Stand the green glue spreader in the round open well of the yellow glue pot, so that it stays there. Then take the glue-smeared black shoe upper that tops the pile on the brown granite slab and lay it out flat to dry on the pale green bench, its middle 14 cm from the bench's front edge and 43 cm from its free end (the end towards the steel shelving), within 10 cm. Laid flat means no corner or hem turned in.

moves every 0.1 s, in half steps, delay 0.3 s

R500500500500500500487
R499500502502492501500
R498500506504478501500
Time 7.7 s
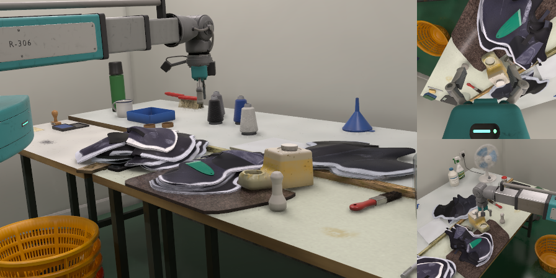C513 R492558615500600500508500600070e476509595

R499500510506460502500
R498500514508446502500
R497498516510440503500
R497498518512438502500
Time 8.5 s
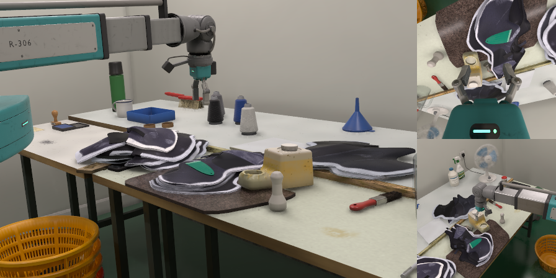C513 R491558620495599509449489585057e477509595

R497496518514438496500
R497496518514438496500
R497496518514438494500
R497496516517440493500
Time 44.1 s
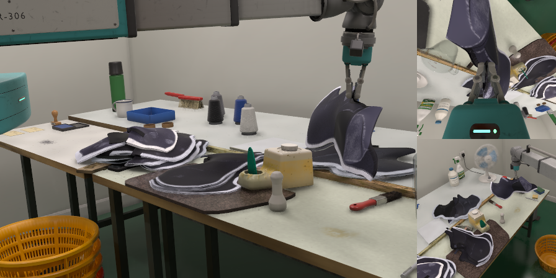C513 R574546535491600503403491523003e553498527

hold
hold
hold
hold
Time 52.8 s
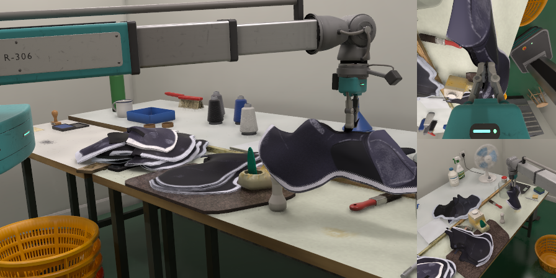C513 R574566539494600494435491425003e552518534

R500558500e500544500
R500558500e500544500
R500558500e500544500
R500558500e500544500
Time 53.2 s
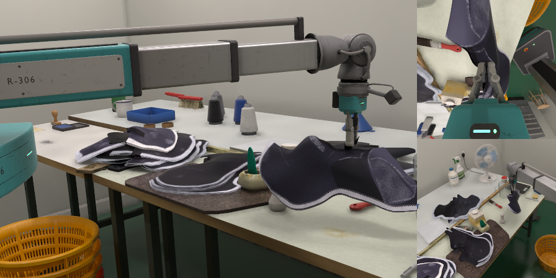C513 R574576539494600494435491425003e552528534

R500558500e500544500
R498556499e500544500
R498558499e500544500
R500556500e500544500
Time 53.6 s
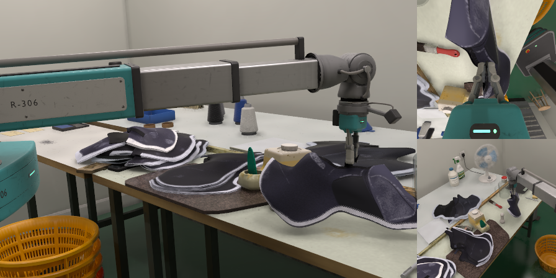C513 R574586539494600494435491425003e552538534

R500558500e500544500
R500556500e500544500
R500556500e500544500
R500556500e500544500
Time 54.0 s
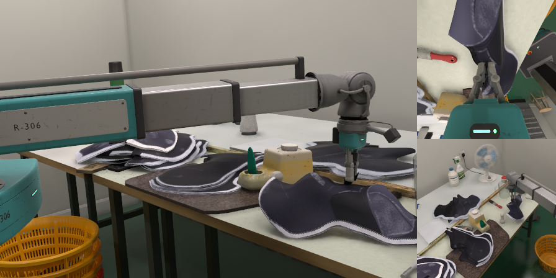C513 R574596539494600494435491425003e552548534

R500554500e500544500
R500550500e500544500
R500540500e501542503
R500528500e499528502
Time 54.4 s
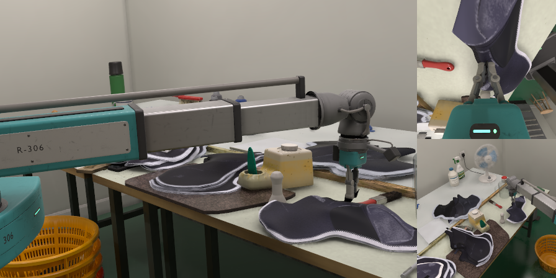C513 R574606539494600494435491425003e552558534

R500514500e500516500
hold
hold
R503498503
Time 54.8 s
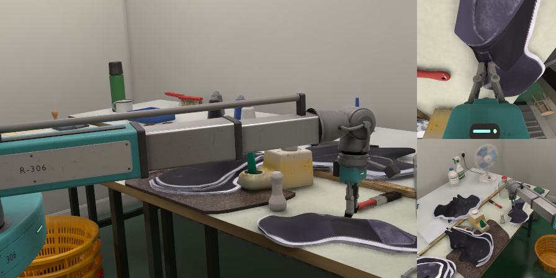C513 R574613539494600493435491425003e552565534

R508500507
R514500509
R516500509
R515500511
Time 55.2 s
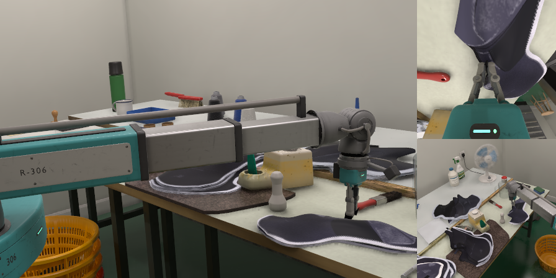C513 R574613539494600493435491425003e553565535

R513500510
R510500507
R507500504
R504500501
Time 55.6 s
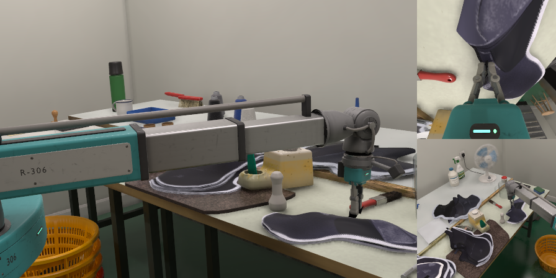C513 R578613542494600493435491425003e557565537

hold
hold
hold
R500500500500500500535
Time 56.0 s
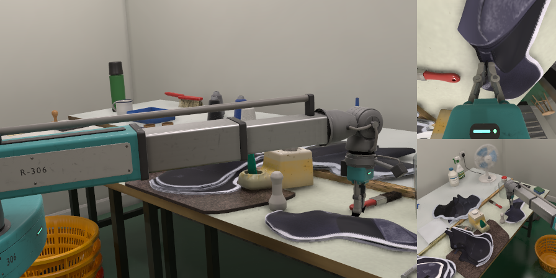C513 R579613542494600493435491425003e558565538

hold
hold
hold
hold
hold
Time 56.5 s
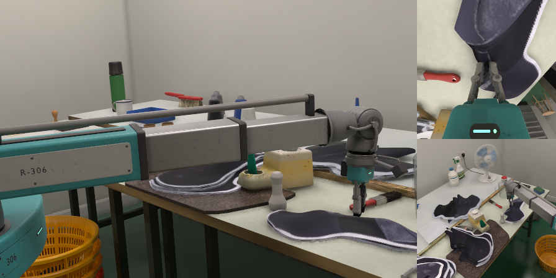C513 R579613542494600493435491425015e558565538

hold
hold
hold
hold
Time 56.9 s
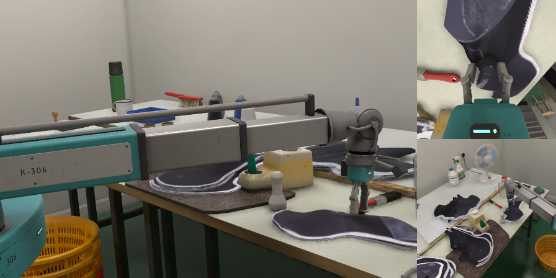C513 R579613542494600493435491425038e558565538

R500496500
R500484500e500484500
R500468500e500468500
R500452500e502458501
R500442500e502454501
R500442500e502454501
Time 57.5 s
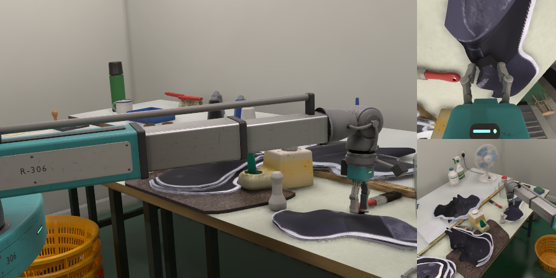C513 R579611542494600493435491425038e558561538

R500442500e500456500
R500442500e500456500
R500444500e500456500
R498452499e498456499
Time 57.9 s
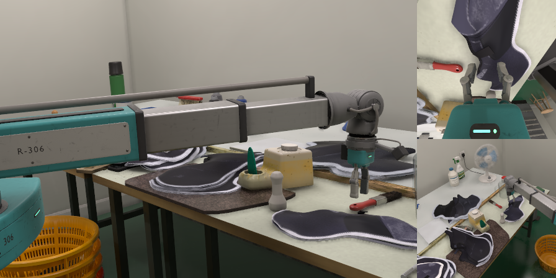C513 R579601542494600493435491425038e558551538

R498466499e498468499
hold
hold
hold
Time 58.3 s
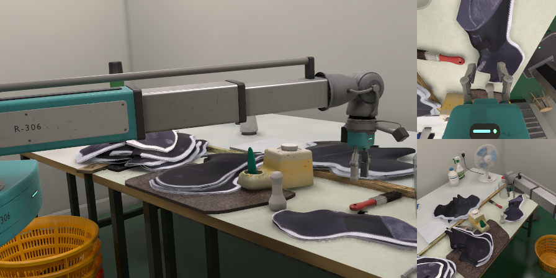C513 R579591542494600493435491425038e558542538

R500500500
hold
hold
hold
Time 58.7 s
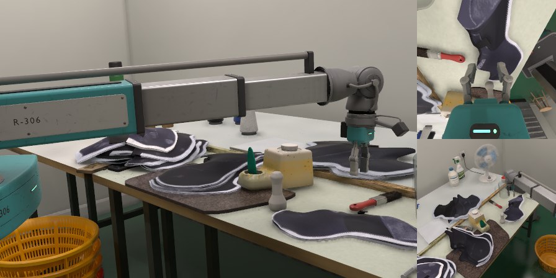C513 R579591542494600493435491425038e558542538

hold
hold
hold
hold
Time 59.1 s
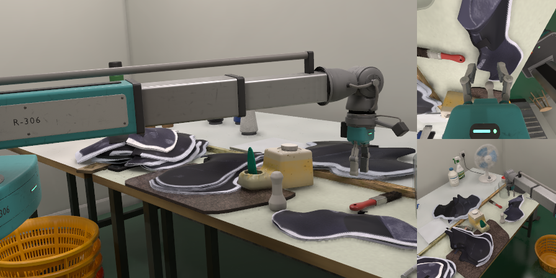C513 R579591542494600493435491425038e558542538

hold
hold
hold
hold
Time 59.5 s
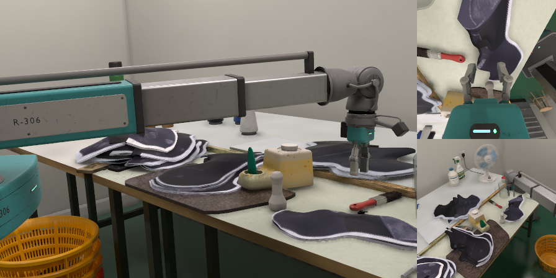C513 R579591542494600493435491425038e558542538

done
